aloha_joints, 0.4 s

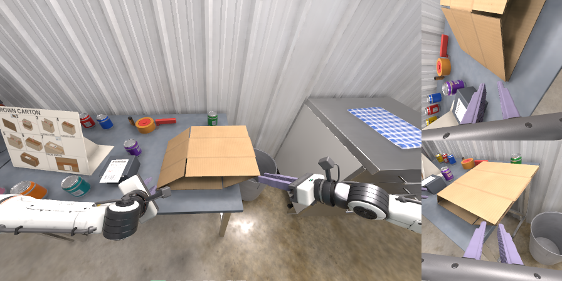R joints 16 82 -51 127 55 -15 29, 418 -203 890, 55 58 -60, 51 -80 -31, 26. L joints 59 53 -104 135 7 -92 36, 413 234 853, 67 19 -72, -58 -47 -66, 26. Torso joints 396. Base. Head 0 46. Camera 151 0 1366, 70 0 -72, 0 -100 0
[1.033, 0.923, -1.809, 2.364, 0.119, -1.603, 0.622, 0.21, 0.272, 1.424, -0.893, 2.221, 0.962, -0.261, 0.505, 0.21, 0.396, 0.000, 0.000, 0.000, -0.001, 0.798]

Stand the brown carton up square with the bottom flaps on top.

[0.950, 0.798, -1.855, 2.344, -0.043, -1.796, 0.771, 0.21, -0.300, 1.247, -0.445, 2.258, 0.257, -0.225, 1.132, 0.21, 0.395, 0.000, 0.000, 0.000, 0.000, 0.798]
